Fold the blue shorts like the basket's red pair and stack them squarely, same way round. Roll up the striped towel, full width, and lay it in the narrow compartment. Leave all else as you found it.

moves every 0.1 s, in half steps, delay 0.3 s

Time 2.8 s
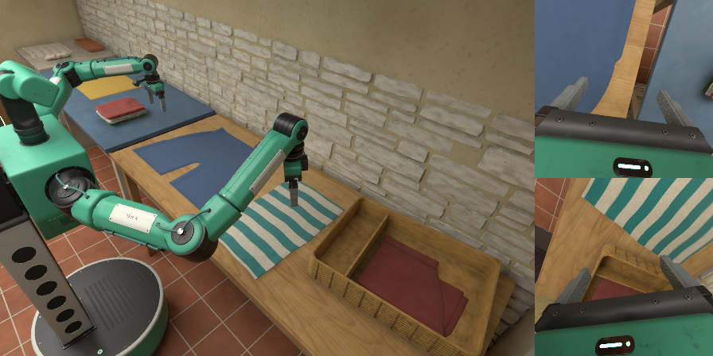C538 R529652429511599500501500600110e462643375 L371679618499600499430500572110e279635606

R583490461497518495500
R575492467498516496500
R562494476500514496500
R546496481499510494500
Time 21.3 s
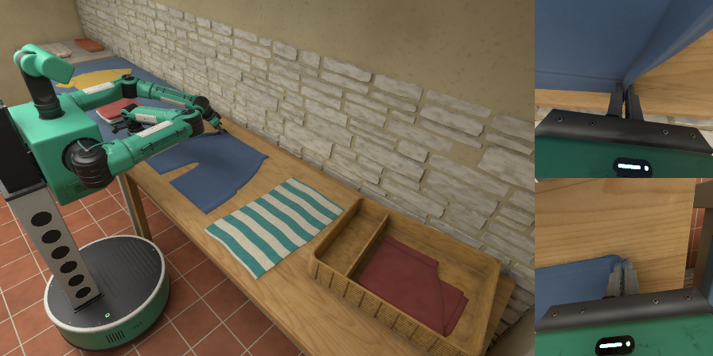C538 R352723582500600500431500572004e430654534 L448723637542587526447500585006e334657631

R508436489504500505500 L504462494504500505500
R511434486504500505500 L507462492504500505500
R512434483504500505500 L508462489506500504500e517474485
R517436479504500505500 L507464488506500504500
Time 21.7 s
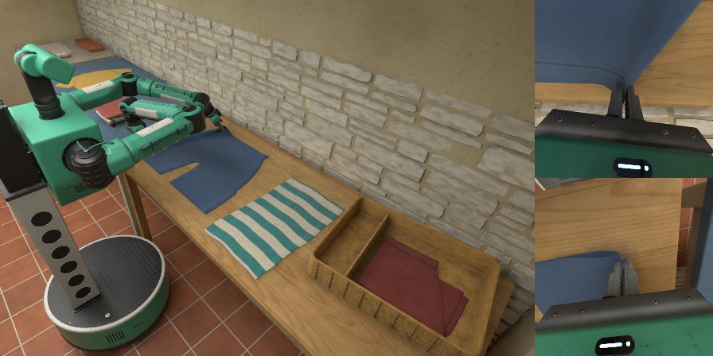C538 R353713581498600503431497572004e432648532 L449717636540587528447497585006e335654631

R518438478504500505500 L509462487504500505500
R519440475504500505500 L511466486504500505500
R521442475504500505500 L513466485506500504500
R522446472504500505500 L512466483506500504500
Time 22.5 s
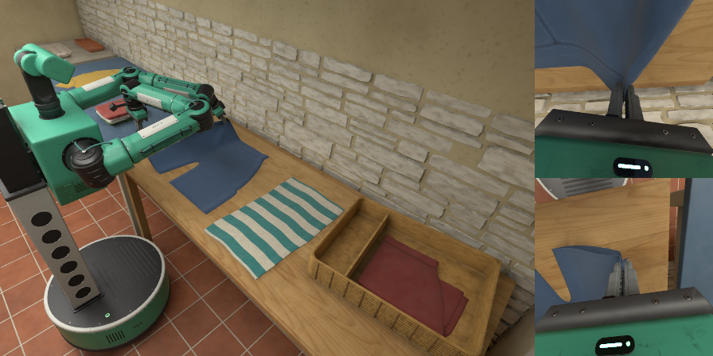C538 R361688573491599509431487571004e442636518 L454703631535587534447488584006e341645625

R531456463504500505500 L517474479506500504500
R534460460504500505500 L518476478
R534462460504500505500 L518476478504500503500
R536464459504500505500 L518478478504500505500
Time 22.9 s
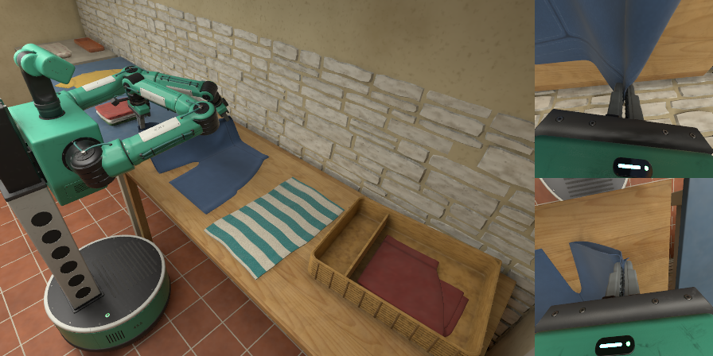C538 R367678566488599512432483571004e448633508 L457697627532587537448483584006e347642620

R536466459504500503500e527498435 L519480475506500504500e534492460
R538470458504500503500e524502429 L521482475506500504500e534492460
R537472456504500505500e524508429 L521484475506500504500e533496454
R539476455503500505500e523514425 L521486475504500505500
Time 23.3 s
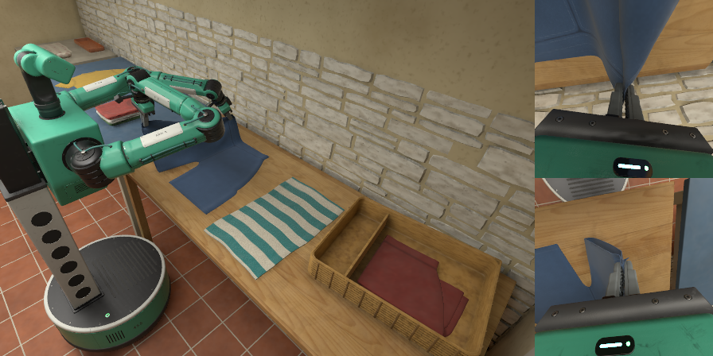C538 R375670557485598516432478570004e455633495 L462693623529587540448479583006e352641614

R541480455504500505500 L522486476504500505500
R541484455504500503500 L521488475505500502500
R539486455504500503500 L521490475505500502500
R533490462504500503500 L517494479505500502500
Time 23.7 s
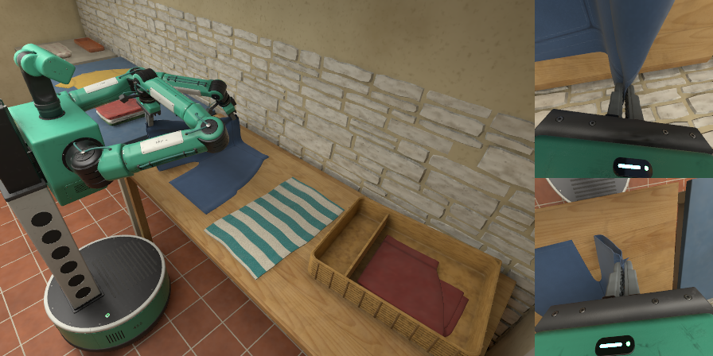C538 R384665548482597518433474570004e460633480 L467690617526587543449475582006e358639605

R528492469502500504500 L515496484504500503500
R519496475502500504500 L510498489
R512496483 L505496491503500501500
R505498491 L500496496
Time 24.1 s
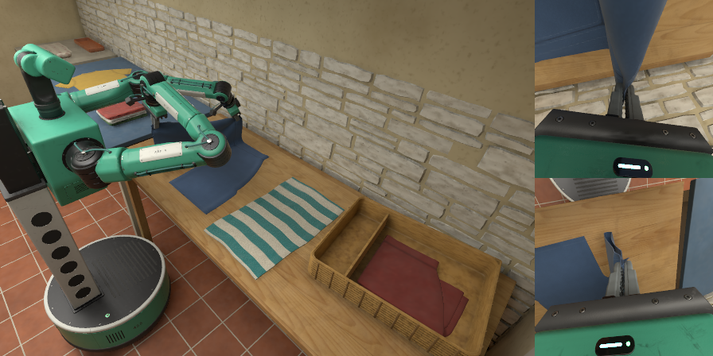C538 R393662540480596522434470569004e463637464 L472689612524586546450471581006e364639596

hold
hold
hold
hold
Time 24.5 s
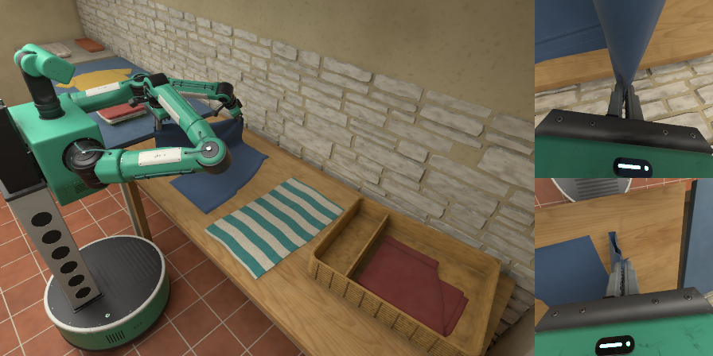C538 R396662536479595522434469569004e463640458 L474688611524585547450469581006e367640591

hold
R494498501 L494498501
hold
hold
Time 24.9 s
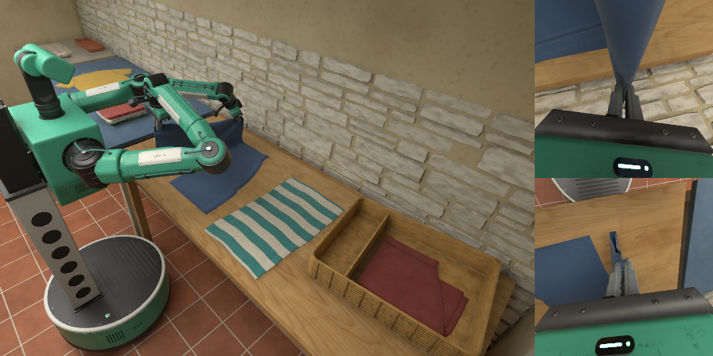C538 R396662537479595522434469569004e463640458 L474688611524585547450469581006e367640591

hold
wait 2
R496498502
R495498503 L495498503
R495498503 L493498503 B500498500
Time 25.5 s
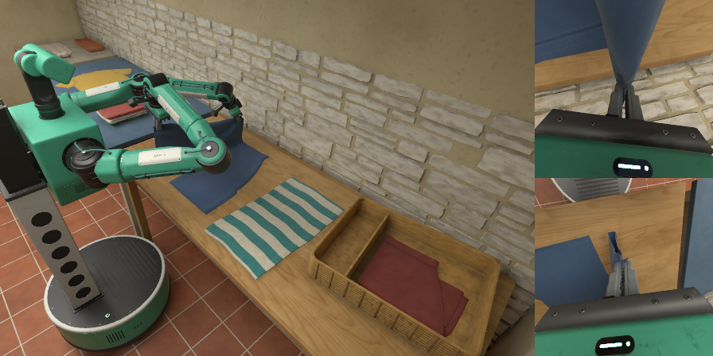C538 R395662537479595522434469569004e463639458 L473689611524585547450470581006e366640592

R493498503 L491498504 B500497500
R493498503 L493498503 B500496500
R492498506 L492496506 B500496500
R488496508e500494509 L489496510 B500495500
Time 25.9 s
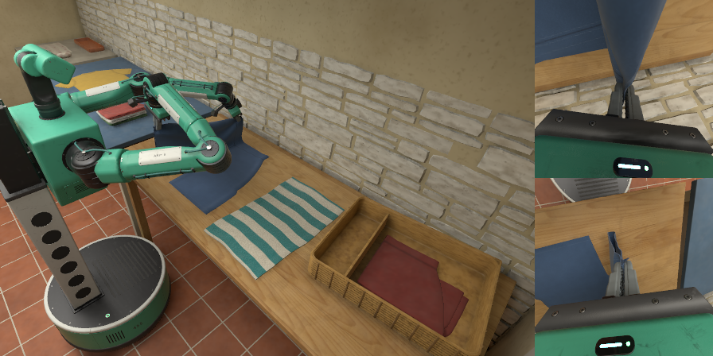C538 R395662537479595522434469569004e463639458 L473689611524585547450470581006e366640592

R487498510e497490512 L487498510 B500494500
R485498511e500496513 L485498511 B500492500
R485498511 L485498511 B500491500
R485496511 L485496511 B500491500
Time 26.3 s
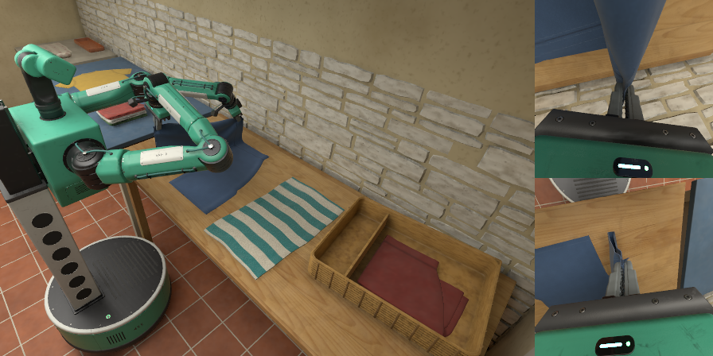C538 R395662537479595522434469569004e465639459 L473689611524585547450470581006e366640593

R484498514 L484496514 B500491500
R481498516 L481496516 B500490500
R481498516 L480498518 B500489500
R480498518 L480498518 B500488500
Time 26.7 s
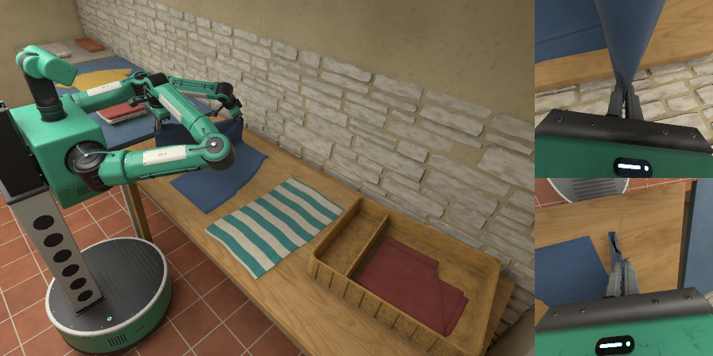C538 R395662537479595522434469569004e467637460 L473689611524585547450469581006e367639594

R482498517 L482498517 B500487500
R478498519 L478496519e489496518 B500486500
R478498519 L478496519e486492518 B500486500
R476498520 L476496520 B500486500
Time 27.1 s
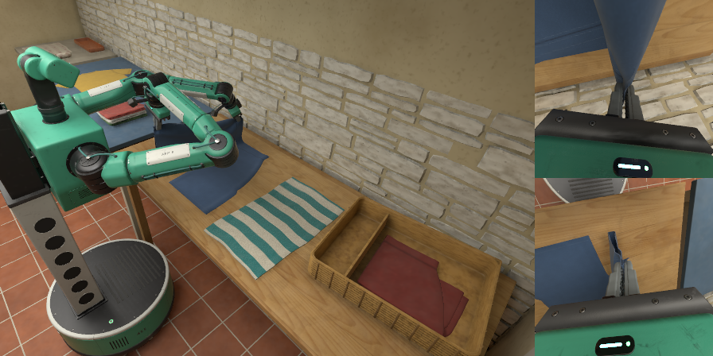C538 R395662537479595522434469569004e469636462 L473689611524585547450469581006e367638596

R475498523 L475498523 B500485500
R475496523 L476498524 B500484500
R475498523 L477498522 B500484500
R475498523 L474498521 B500484500
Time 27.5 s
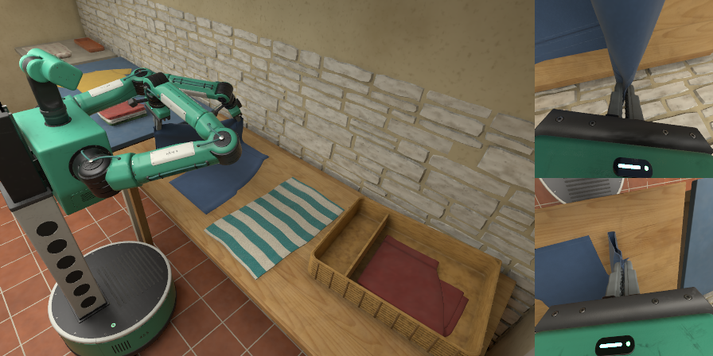C538 R395662537479595522434470569004e472635465 L473688611524585547450469581006e367637597

R473498523e490492531 L473496523 B500484500
R472498524e491490528 L472498526 B500483500
R473498523 L474498525 B500483500
R473498523 L474498525 B500482500
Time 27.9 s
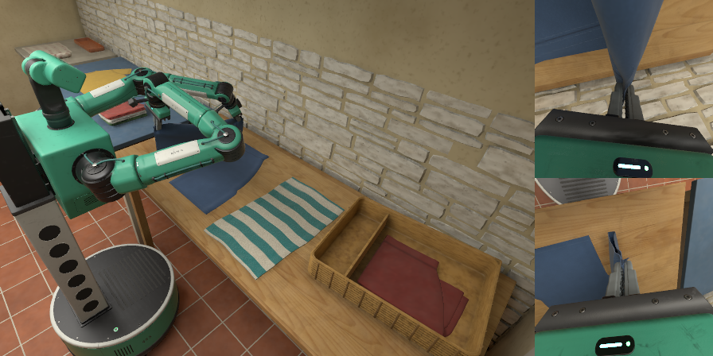C538 R395662537479595522434469569004e474633467 L473689611524585547450470581006e367636597

R474498525 L474496525 B500482500
R473498523 L474496525 B499482501
R472498524 L472498524e480496518 B499482500
R472498524 L472498524 B500482500
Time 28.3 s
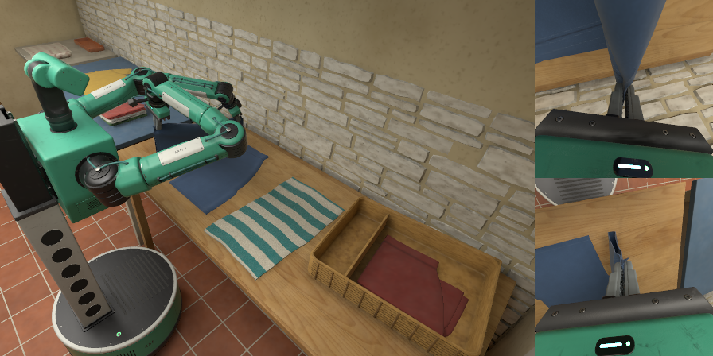C538 R395662537479595522434470569004e477631469 L473689611524585546450470581006e367636597

R472498524 L473496523 B500482500
R474498525 L475500527 B500482500
R474496525 L474498525 B500482500
R473496523 L473496523 B500483500
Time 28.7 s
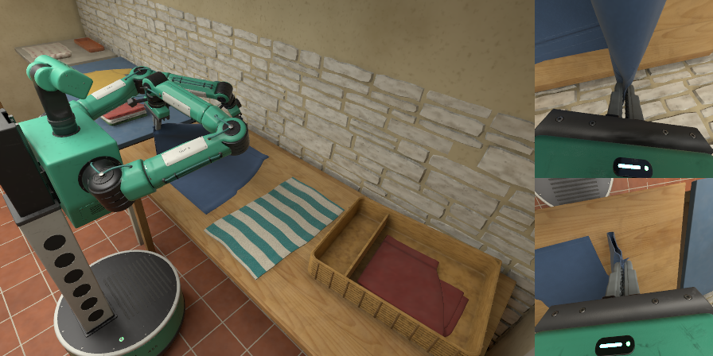C538 R395662537479595522434470569004e479629471 L473688611524585547450470581006e367634596

R473498523 L473498523 B500483500
R475498523 L475498523 B500483500
R475498523 L475498523e482500513 B500483500
R477498522 L477498522e481498511 B500483500
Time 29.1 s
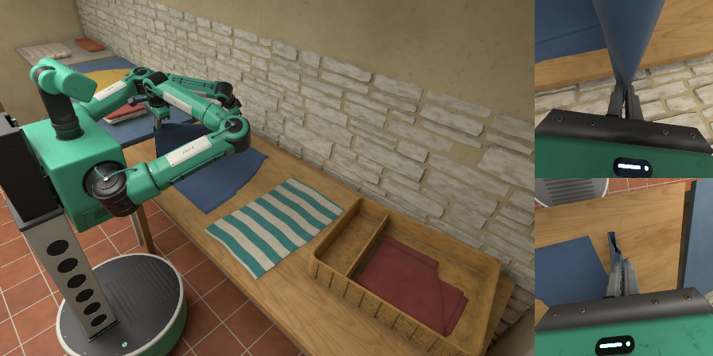C538 R395662537479595522434470569004e480628473 L473689611524585546450470581006e366635595

R476498520 L477496522e481498511 B500484500
R478498519 L477498522 B500485500
R476498520 L479498521 B500485500
R478498519 L480498518 B500486500
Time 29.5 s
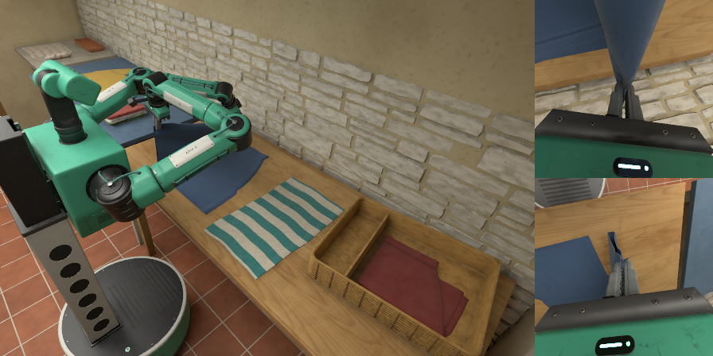C538 R395662537479595522434470569004e481627473 L473689611524585546450470581006e366634593

R480498518 L480496518 B500486500
R482498517 L480496518 B500486500
R481498516 L482498517 B500487500
R484498512e488496512 L484498514 B500488500
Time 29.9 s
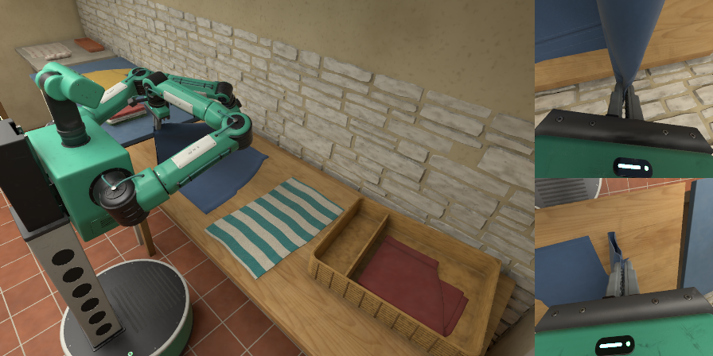C538 R395662537479595522434470569004e481626474 L473689611523585546450470581006e366634591

R484498514 L484498514 B500489500
R484498514 L484498514 B500490501
R485498511 L487498510 B500491500
R486498509 L487498510 B500491500
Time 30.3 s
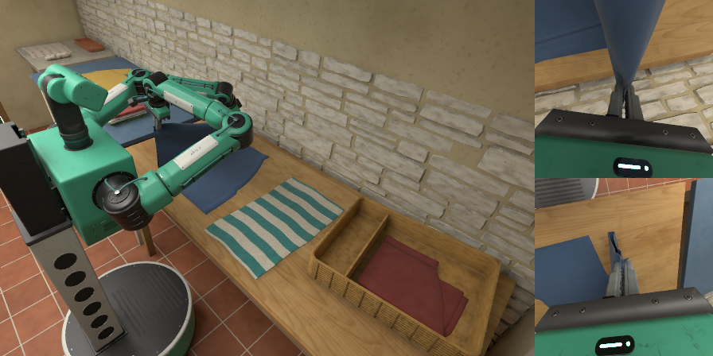C538 R395662537479595522434470569004e482625474 L473689611523585546450470581006e366634589

R488498508 L487496510 B500491500
R490498507 L490496507 B500493500
R490498507 L492496506 B500494500
R490498507 L492498506 B499495500
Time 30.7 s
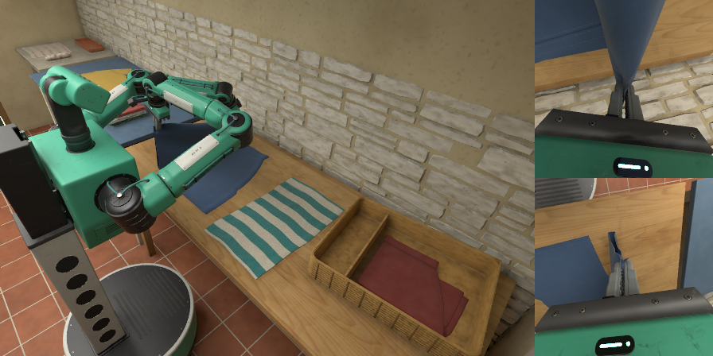C538 R395662537479595522434470569004e482625474 L473689612523585546450470581006e366635588

R493498503 L492498506e498498501 B499495500
R496496500 L494498501e502496499 B500496500
R497496499 L496496500
R498498501 B500499500
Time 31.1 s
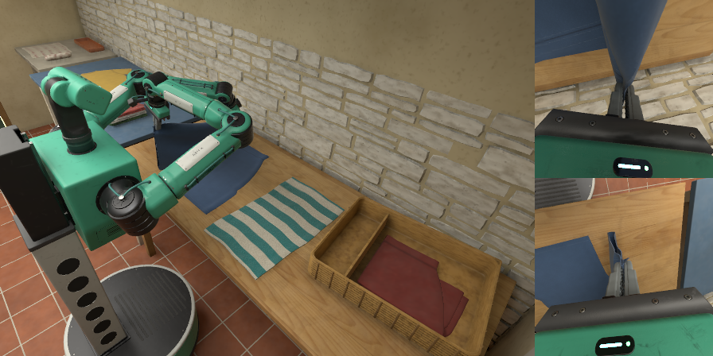C538 R395662537479595522434470569004e482624474 L473689611523586546450470581006e366635587

hold
hold
hold
hold
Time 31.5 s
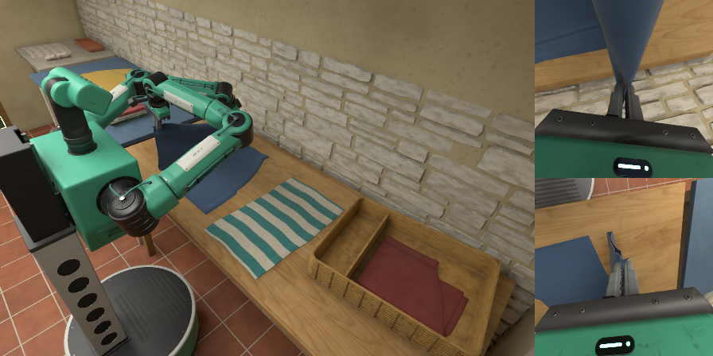C538 R395662537479595522434470569004e482624473 L473689611523586546450470581006e366634586

hold
hold
hold
hold
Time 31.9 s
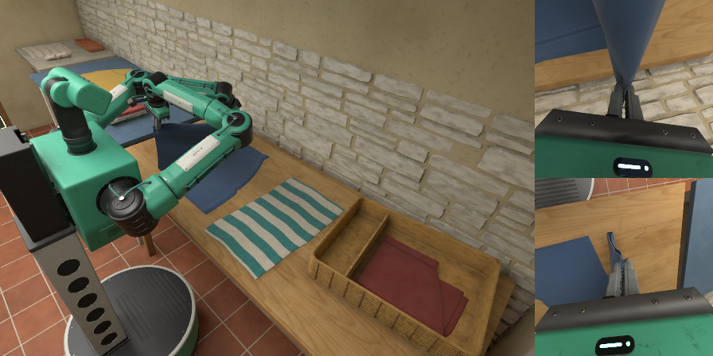C538 R395662537479595522434470568004e482624473 L472689611523585546450470581006e366634586

hold
hold
hold
hold
hold
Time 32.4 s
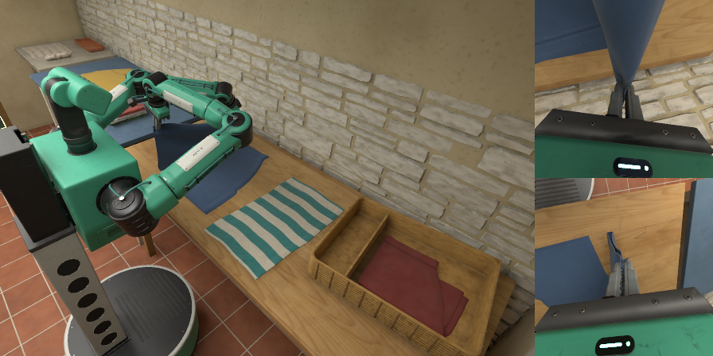C538 R395662537479595522434470568004e482624473 L472689611523585546450470581006e366634586

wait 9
R508496494501500502500 L507498497501500502500
R518496487504500503500 L513500494504500503500
R527496477504500505500 L518500487504500505500
R531498468505500506500 L519498480506502504500
R538502458507500506500 L521496475507500506500
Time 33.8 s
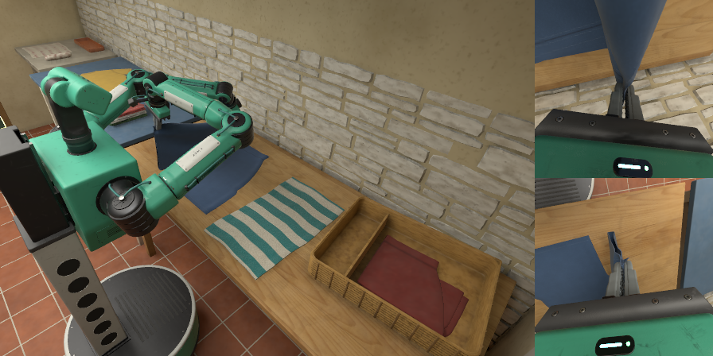C538 R396662537478595522434469568004e482624473 L473689611523586546450469581006e367634586

R542504452508500507500 L522498472508500507500
R544506448508500507500 L526502470508500507500
R547512449506500508500 L527504472510500507500
R545516450508500507500 L525506473510500507500
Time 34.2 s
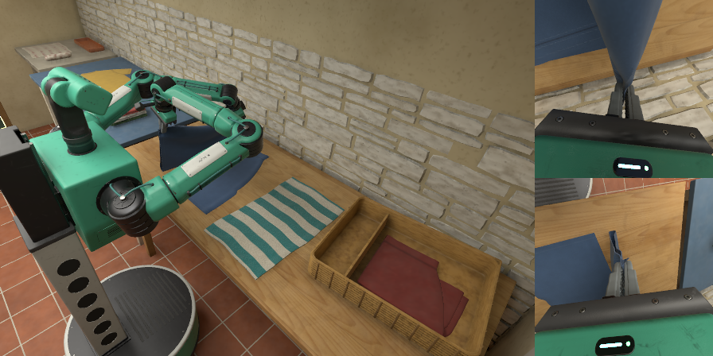C538 R403662530475593527435463567004e490628465 L478689607520585550452464580006e372634583

R542518452508500507500 L522508472508500507500
R542522452508500507500e541540423 L522510472508500507500e543500469
R541526455506500508500 L521510475508500507500e545502468
R539528455508500507500 L522512476510500507500
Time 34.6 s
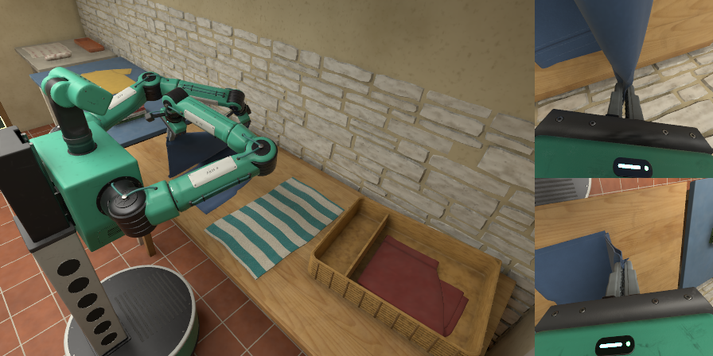C538 R413665520469590532438456565004e501635451 L483690602515582555454457578006e381634578

R538532458508500507500 L519516475508500507500
R536536459508500507500 L520518477508500507500
R536538459506500508500 L518518478508500507500
R533540462508500507500 L518520478510502507500
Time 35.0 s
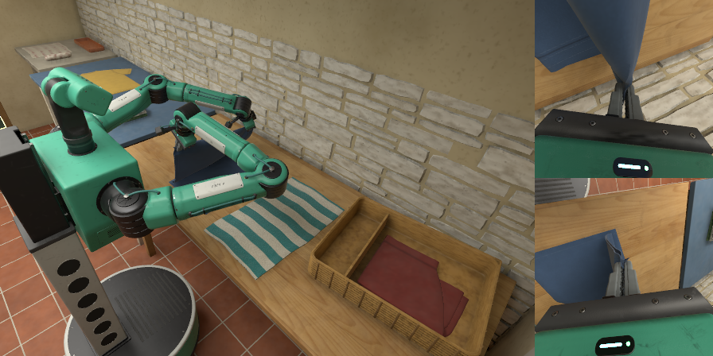C538 R422671511465586537440449562004e509643435 L488693597511580559456450575006e389634573

R532544465508500507500 L517522479510502507500
R529548467508500507500 L515524480509500509500
R528548469508500507500e498544415 L514524482508500507500
R526552470508500507500e493538415 L513526485508500507500
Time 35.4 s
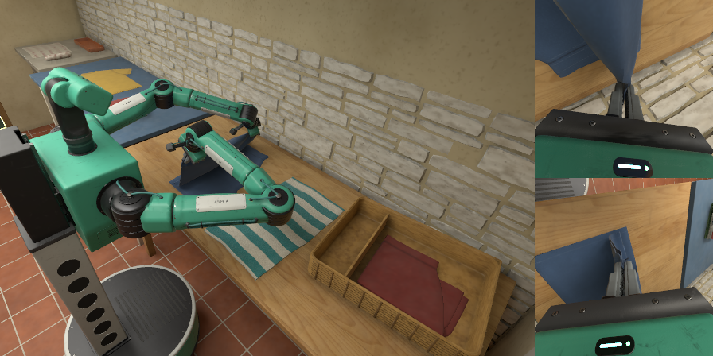C538 R429680503460581542444442559004e514654417 L493698592507577564460444572006e396637567

R522554472508500507500 L511528486508500507500
R520556477507500506500 L509530487508500507500
R518556478508500507500 L510530489510500507500
R516560482508500507500 L507532490510500507500
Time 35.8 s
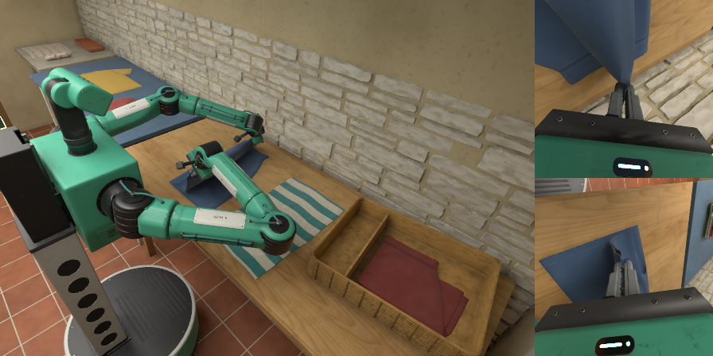C538 R436691496455576546447436555004e514664399 L496704588502573568463437569006e403642561

R514562482508500507500 L507530490508500507500
R511564486506500508500 L505532491508500507500e525526464
R508562489506500508500 L504532494508500507500
R505556491507500506500 L501528497507500506500
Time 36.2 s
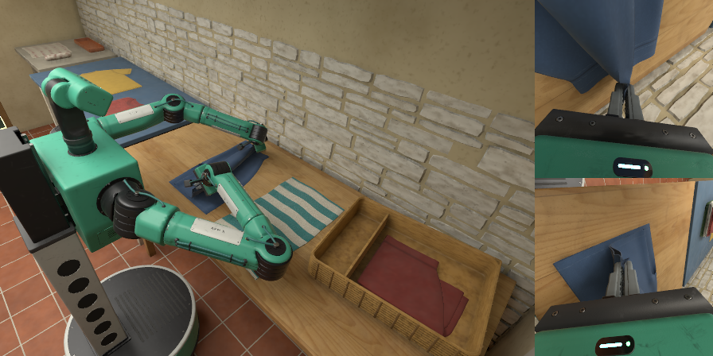C538 R440703492451571551451430551004e510671384 L498710586498569573466431564006e408647554

R502546495506500504500 L499526498504500505500
R499534498504500503500 L497518499504500505500
R499524498502500504500 L497512499
R499512498 L498504501503502501500
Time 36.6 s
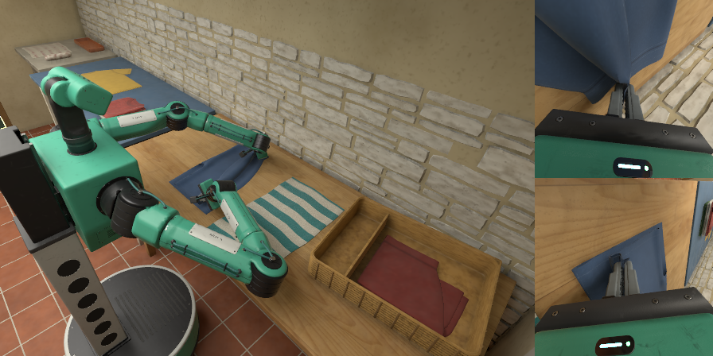C538 R442716489448566554454425548004e507677375 L500717585495565576470427561006e413653548

hold
hold
hold
hold
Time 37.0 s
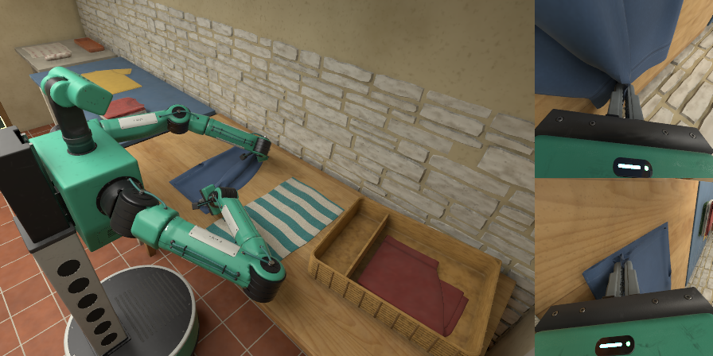C538 R442721489446564555456423547004e505679373 L500720584494563577472425560006e414655546

R491486509499500498500 L495498503499500498500
R482472517
R473458523498500496500 L495498503496500497500
R469448528496500495500e522488561 L496498500496500495500
R461434536493500494500 L496496500493500494500
